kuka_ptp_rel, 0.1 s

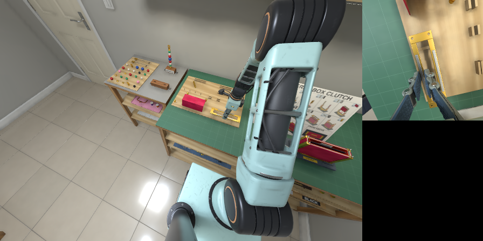R joints -21 42 -15 107 18 33 84, 499 76 63, 0 0 -100, 100 2 0, 12. Torso joints 399. Base. Camera -18 163 720, 47 21 -85, 40 -91 0

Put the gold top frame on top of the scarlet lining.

PTP_REL {A1 -0.12, A2 -3.02, A3 -1.16, A4 0.10, A5 -1.12, A6 2.93, A7 0.05}
GRIP(0.0)
